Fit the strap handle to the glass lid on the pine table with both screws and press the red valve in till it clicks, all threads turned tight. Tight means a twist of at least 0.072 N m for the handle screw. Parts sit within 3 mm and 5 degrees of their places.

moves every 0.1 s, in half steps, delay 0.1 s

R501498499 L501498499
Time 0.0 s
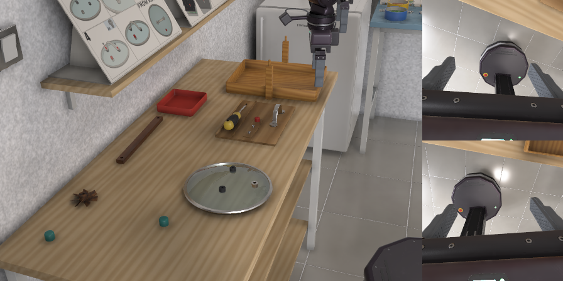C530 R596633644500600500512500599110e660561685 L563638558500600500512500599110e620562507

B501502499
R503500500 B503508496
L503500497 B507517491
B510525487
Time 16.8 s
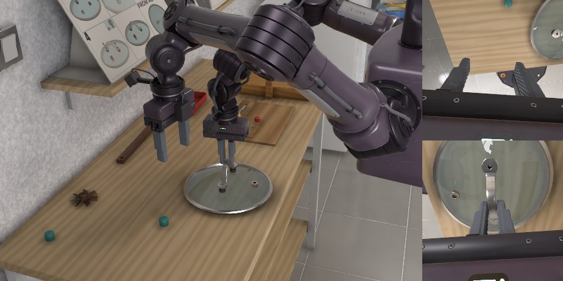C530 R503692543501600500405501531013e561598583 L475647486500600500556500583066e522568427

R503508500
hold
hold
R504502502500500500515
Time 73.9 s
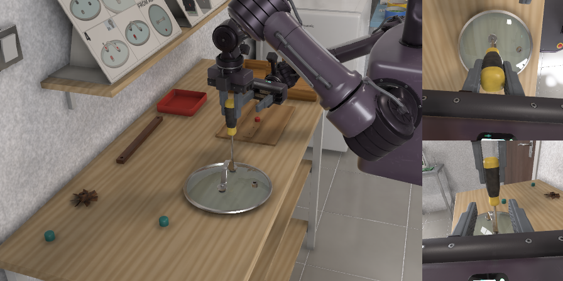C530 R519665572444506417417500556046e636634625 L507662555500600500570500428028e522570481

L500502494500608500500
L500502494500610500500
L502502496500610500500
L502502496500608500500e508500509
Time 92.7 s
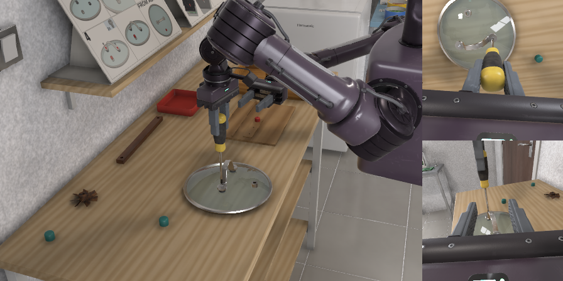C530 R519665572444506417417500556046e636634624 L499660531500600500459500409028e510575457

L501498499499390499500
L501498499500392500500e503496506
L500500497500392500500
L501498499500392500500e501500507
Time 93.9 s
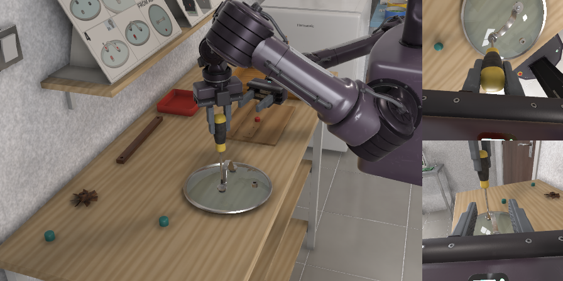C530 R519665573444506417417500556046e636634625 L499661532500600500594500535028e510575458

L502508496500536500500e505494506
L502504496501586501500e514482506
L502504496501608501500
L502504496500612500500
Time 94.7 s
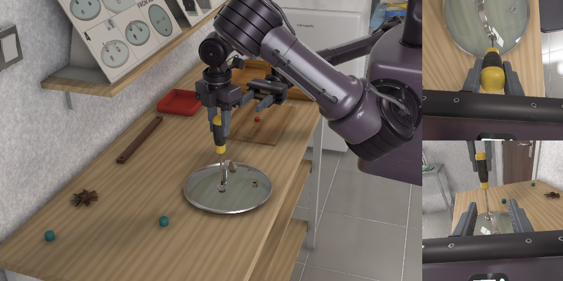C530 R519665572444506417417500556046e636634625 L499662531500600500558500418028e515570459

L502504496501612501500
L500504494501612501500e508492506
L500504494501612501500e497502503
L499504496501612501500e497504503
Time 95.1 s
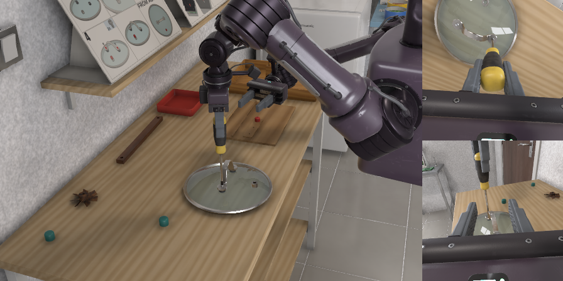C530 R519664573444506417417500556046e636634625 L499662531500600500478500403028e516568460

L499504496500610500500e497504503
L499504496501610501500
L499504496501612501500e499502501
L499504496501612501500e493508501
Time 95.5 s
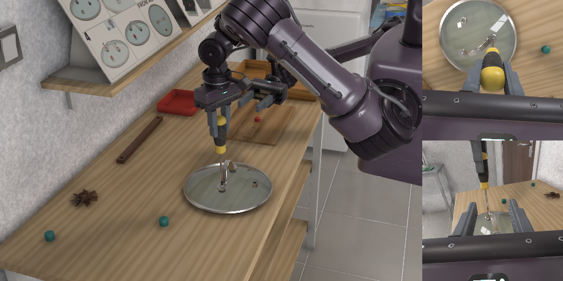C530 R519665572444506417417500556046e636634625 L499662531500600500418500442028e517567460

L499504496501612501500
L499504496501612501500e496504504
L499504499501612501500
L499504499500610500500e497504506
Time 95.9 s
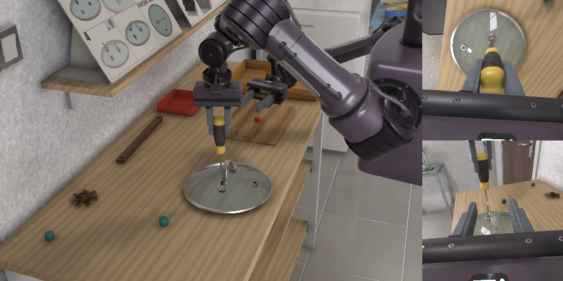C530 R519664572444506417417500556046e636634625 L499662531500600500403500522028e517568459

L499504499501612501500e493508504
L500504497503604500500e494506503
L500504497503564500500
L500504497500524500500
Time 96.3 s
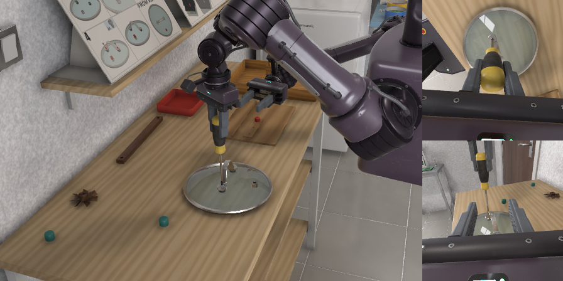C530 R519665572444506417417500556046e636634625 L499662531500600500447500585028e517568460

hold
hold
L502496496501484501500
L502492496501464501500
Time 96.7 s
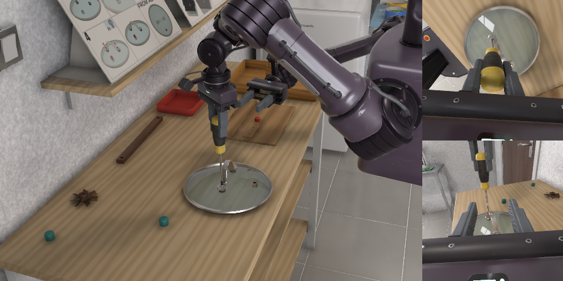C530 R519665573444506417417500556046e636634624 L499662531500600500447500585028e517568460

L502490496500434500500
L502492496500406500500
L502496496500392500500
L503498497500390500500
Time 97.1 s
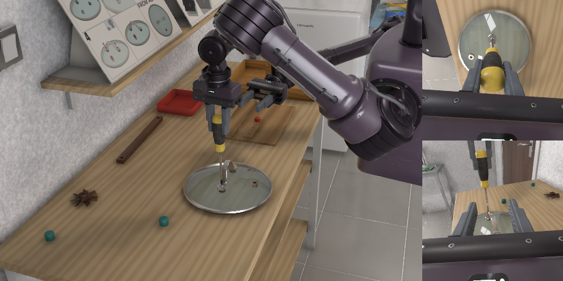C530 R519665573444506417417500556046e636634625 L499660531500600500409500542028e514570459

L503500497500392500500
L503500497500392500500e489516502
L502498496500392500500e500502506
L503498497500390500500e501500504
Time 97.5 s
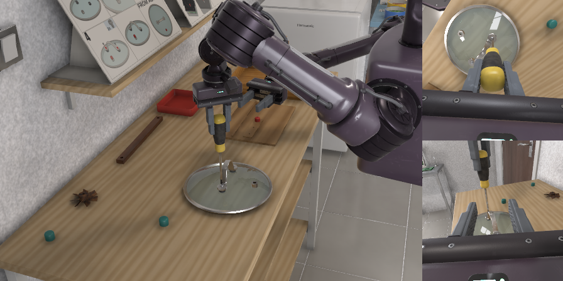C530 R519665572444506417417500556046e636634625 L499660531500600500412500452028e511574458

L503498497500390500500e503498506
L503500497500392500500
L503498497500392500500e500500506
L501498499499390499500e501498507
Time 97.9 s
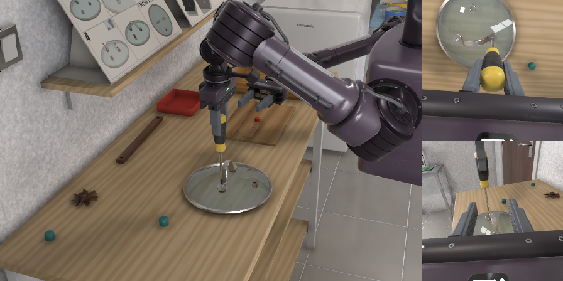C530 R519665573444506417417500556046e636634624 L499660531500600500477500403028e511575458

L501498499500390500500e502496509
L501500499500390500500e498502507
L501498499500390500500e501500507
L500498497499392499500e498504507
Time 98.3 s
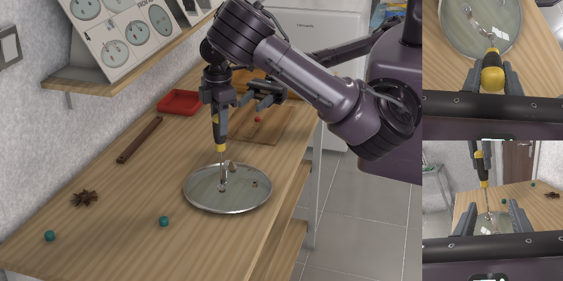C530 R519665573444506417417500556046e636634624 L499660531500600500558500418028e511574458

L500498497499392499500e500502506
L500500497500390500500e500502506
L499498499500390500500e501500504
L500498497500392500500e500502506
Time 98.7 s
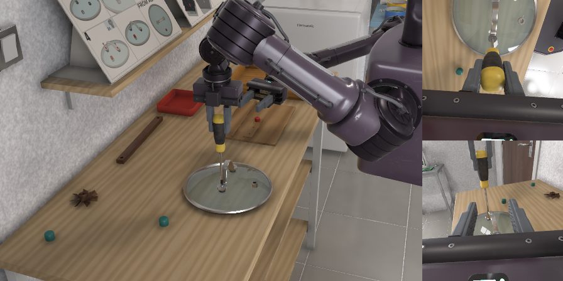C530 R519665573444506417417500556046e636634624 L499660532500600500598500478028e511574458

L500500497500392500500e497504506
L500502497500398500500e498502507
L500506497500432500500
L500510497500478500500
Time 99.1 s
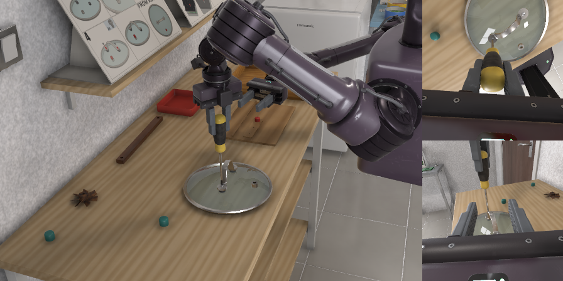C530 R519665572444506417417500556046e636634625 L499661532500600500585500552028e511574458

L503508497500538500500e504496507
L503504497501586501500
L503504497501606501500
L502504496500610500500
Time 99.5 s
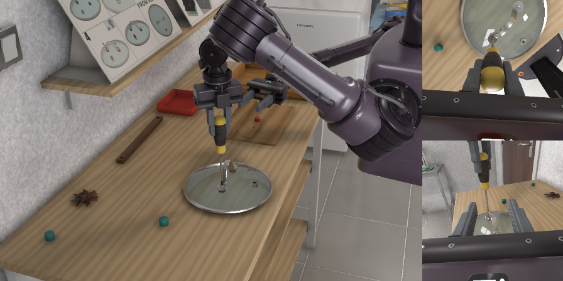C530 R519664572444506417417500556046e636634625 L499662532500600500598500518028e512573459

L502504496500612500500
L502504496500612500500
L502504496501612501500e519478509
L502504496501612501500e514484506
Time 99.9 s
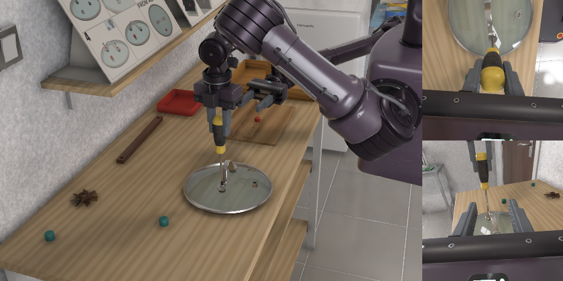C530 R519665572444506417417500556046e636634625 L499662532500600500579500439028e514570459

L502504496501612501500
L500504494501612501500e497504503
L500504494501612501500e493508501
L499504496501610501500e496506501
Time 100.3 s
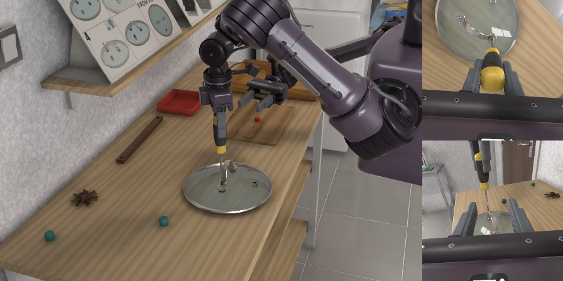C530 R519665573444506417417500556046e636634624 L499662531500600500507500400028e517568460

L499504496501612501500e497506503
L499504496501612501500e498502504
L499504496501610501500e497502503
L499504496501612501500
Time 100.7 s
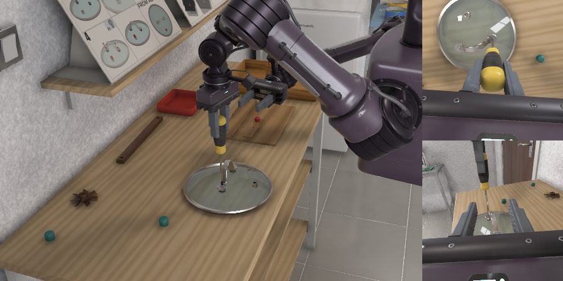C530 R519664573444506417417500556046e636634625 L499662531500600500431500428028e517568460

L499504496501612501500e497504503
L500504497501610501500e494508503
L497504497501610501500e496506504
L497504497501612501500e498502504
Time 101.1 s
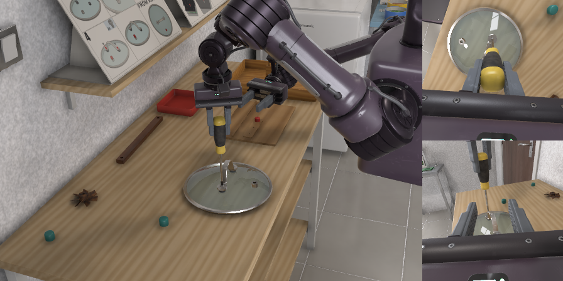C530 R519665572444506417417500556046e636634625 L499662531500600500401500514028e517568460

L499504499501612501500e496504504
L500504497501604501500e496504504
L500504497501564501500
L500504497500524500500
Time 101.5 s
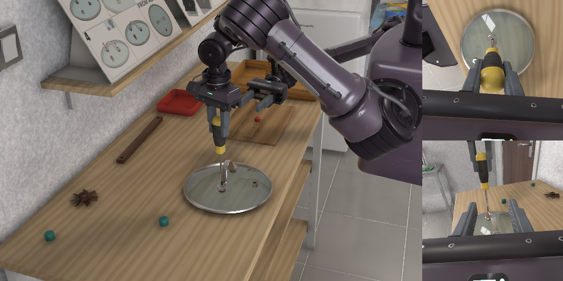C530 R519665573444506417417500556046e636634625 L499662531500600500430500572028e516568460

hold
hold
L502496496501484501500
L502492496501462501500
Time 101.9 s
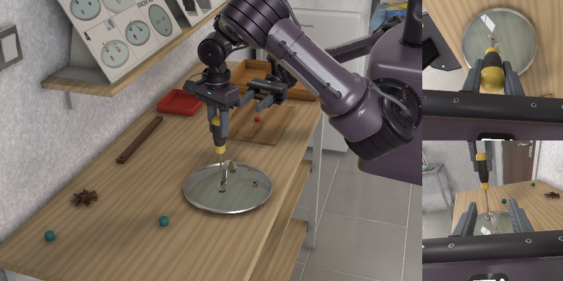C530 R519665573444506417417500556046e636634624 L499662531500600500430500571028e516568460

L500490497500432500500
L502492496500406500500
L503496497500394500500
L503498497500390500500
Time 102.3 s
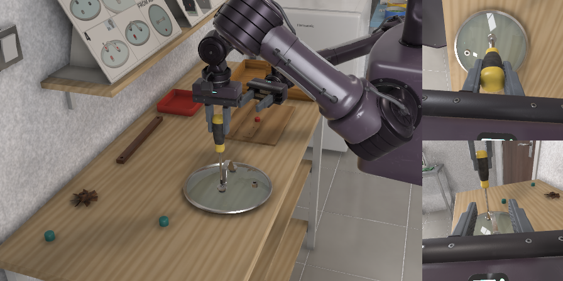C530 R519665573444506417417500556046e636634625 L499660531500600500403500524028e514570459

L502500496500390500500e486520502
L503500497500392500500
L503498497500392500500e496506504
L503498497500390500500e500500506
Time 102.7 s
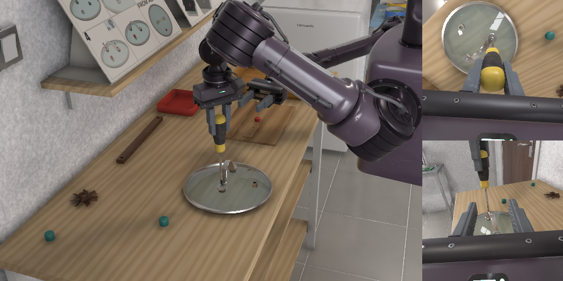C530 R519665573444506417417500556046e636634625 L499661531500600500417500444028e511575458

L503498497500392500500e503496506
L503500497500392500500e500502506
L501498499500390500500e503498506
L501498499499390499500
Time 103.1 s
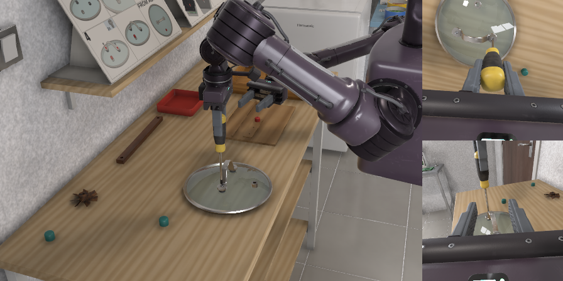C530 R519665573444506417417500556046e636634625 L499661531500600500486500401028e511574458

L501498499499392499500e498502507
L500500497500392500500e501498504
L501498499500392500500e503498506
L501498499500390500500e500502506
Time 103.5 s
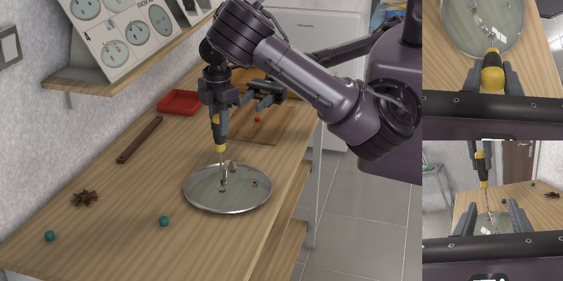C530 R519665573444506417417500556046e636634625 L499661531500600500564500423028e511574458

L500498497500390500500e497506506
L500498497500390500500e500502506
L500498497500392500500e498502507
L500498497500392500500e501498507
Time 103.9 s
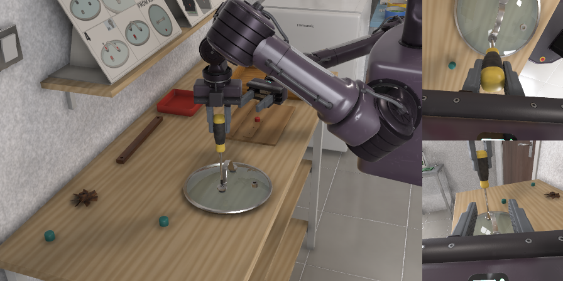C530 R519665572444506417417500556046e636634625 L499660532500600500600500497028e511575458

L500500497500390500500
L500502497500398500500
L499508496500432497500
L499510496501478499500
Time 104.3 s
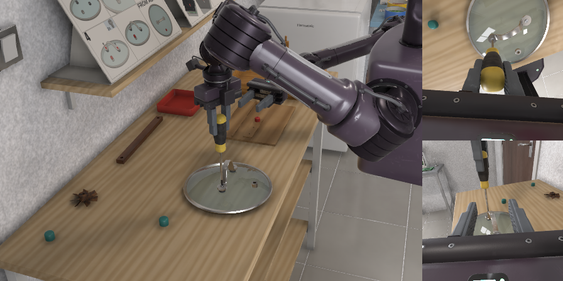C530 R519665573444506417417500556046e636634625 L499661532500600500574500567028e509577458

L501506499500536500500
L503504497501586501500
L503504497501608501500e514482506
L503504497500610500500
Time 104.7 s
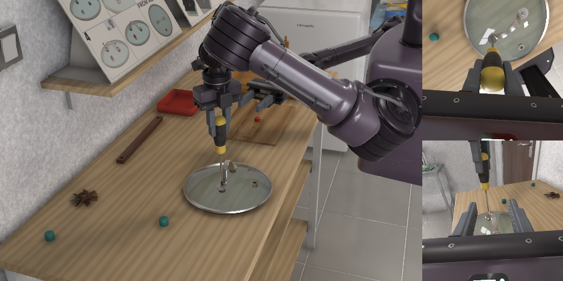C530 R519664572444506417417500556046e636634625 L499662532500600500593500536028e509577458

L503504497500612500500
L502504496501612501500e517480506
L502504496501612501500
L502504496501612501500
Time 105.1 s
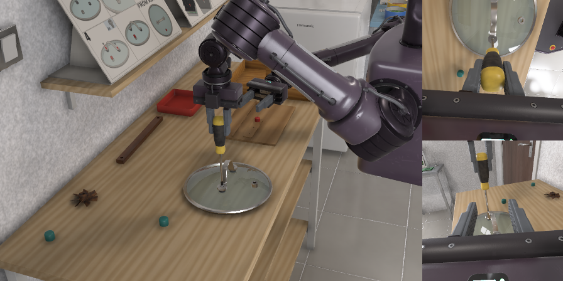C530 R519665572444506417417500556046e636634625 L499662532500600500584500446028e514571459

L502504496501612501500e519480509
L502504496501610501500e512486508
L502504496501612501500
L500504494501612501500e497504503
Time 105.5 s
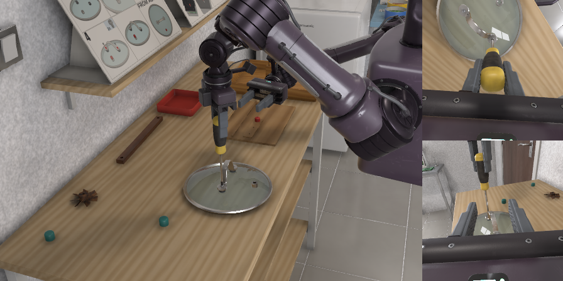C530 R519664572444506417417500556046e636634625 L499662531500600500527500404028e516568460

L500504494501612501500
L499504496500612500500e496506501
L499504496501612501500e491510502
L499504496501610501500
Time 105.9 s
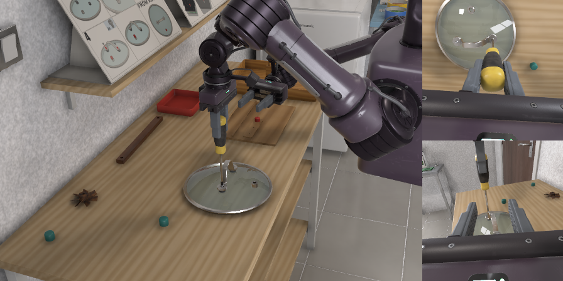C530 R519665572444506417417500556046e636634625 L499662531500600500446500416028e517568460

L499504496501610501500e497502503
L499504496501612501500
L497504497501612501500e494506503
L497504497501612501500
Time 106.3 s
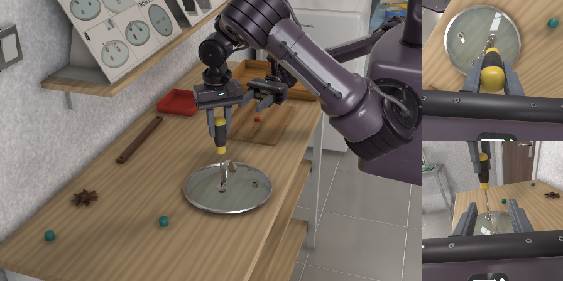C530 R519664572444506417417500556046e636634624 L499662531500600500401500484028e517568460

L497504497501612501500e498502504
L500504497501604501500e494508503
L500504497501566501500
hold
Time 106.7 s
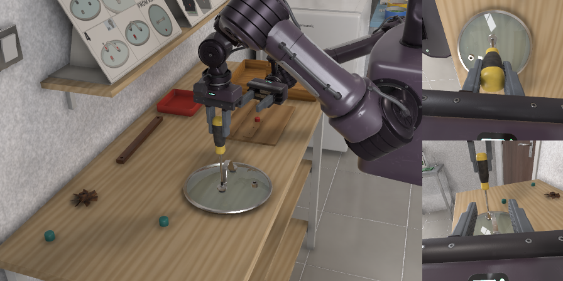C530 R519665572444506417417500556046e636634625 L499662531500600500419500559028e516568460

L500504497500506500500
hold
hold
L502496496501484501500
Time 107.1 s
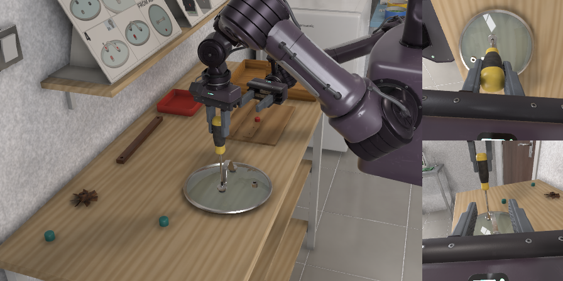C530 R519665572444506417417500556046e636634625 L499662531500600500420500561028e517568460

L502492496501462501500
L500490497500432500500
L502494496500406500500
L503496497500394500500
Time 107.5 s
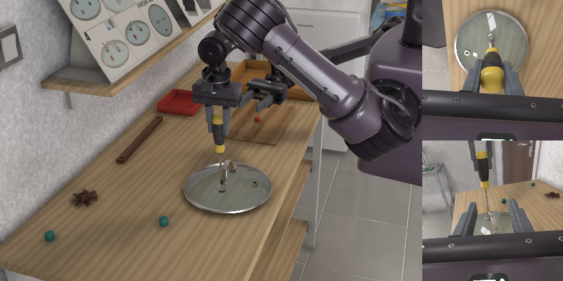C530 R519665572444506417417500556046e636634625 L499661531500600500403500525028e515569459

L503498497500392500500
L503498497500392500500
L503498497500392500500e490512504
L503498497500390500500e500498506
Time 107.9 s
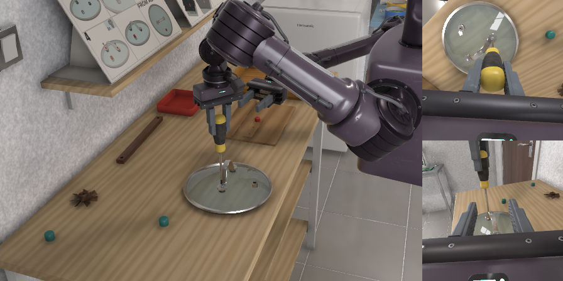C530 R519665573444506417417500556046e636634624 L499661531500600500422500437028e510575458

L503498497500390500500e501500507
L503500497500392500500e503500506
L501500499500392500500
L501498499499390499500e500500508
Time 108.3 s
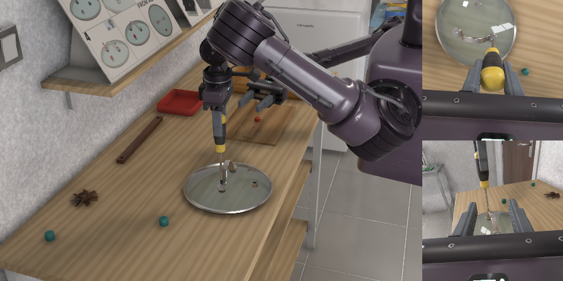C530 R519665573444506417417500556046e636634624 L499661531499600500494500400028e510575458

L500498497499390499500e501498507
L501498499500392500500e503496506
L501500499500390500500e498502504
L500498497500390500500e503498506
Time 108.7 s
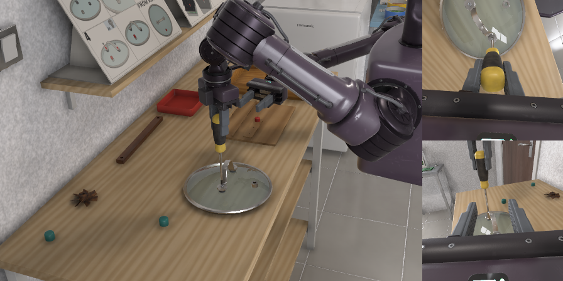C530 R519664573444506417417500556046e636634624 L499661532500600500571500429028e511574458

L500498497500390500500
L500498497500390500500e498504507
L500500497499392499500e501500507
L500498497500392500500e501498507
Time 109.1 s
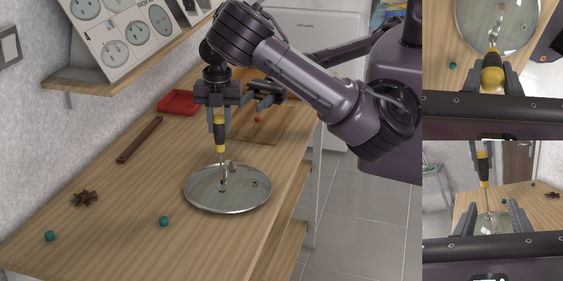C530 R519665572444506417417500556046e636634625 L499661532500600500600500495028e511575458

L500498497500392500500e500500506
L500500497500390500500
L500502497500396500500e487520504
L499506496500432500500
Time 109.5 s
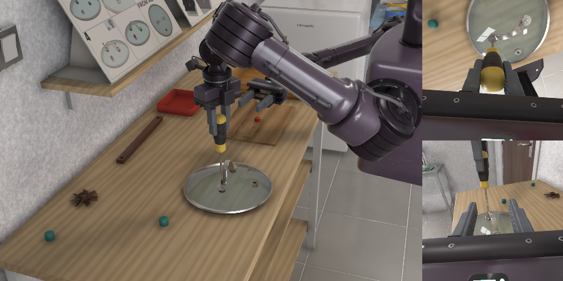C530 R519665573444506417417500556046e636634625 L499661532500600500564500577028e509577458

L500510497500478500500
L503508497500536500500
L503504497501582501500e510486508
L503504497500602500500
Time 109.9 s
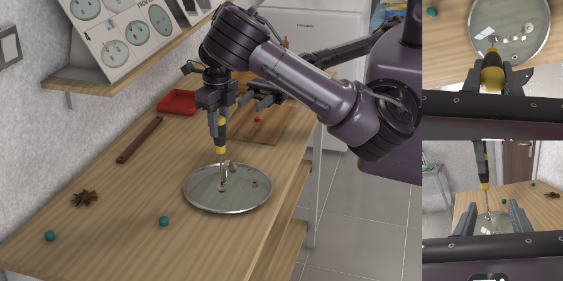C530 R519664572444506417417500556046e636634625 L499662532500600500578500563028e510576458

L501504499500606500500
L502504496500604500500
L502504496500604500500
L503504494501606501500
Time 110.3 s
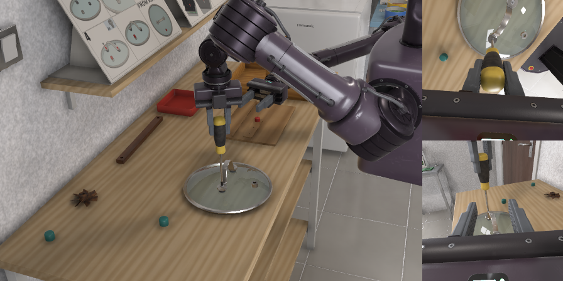C530 R519665573444506417417500556046e636634625 L499662532500600500600500499028e512573459

L503504494501604501500e517482506
L502504496500586500500
L502504496500566500500
L502504496500556500500
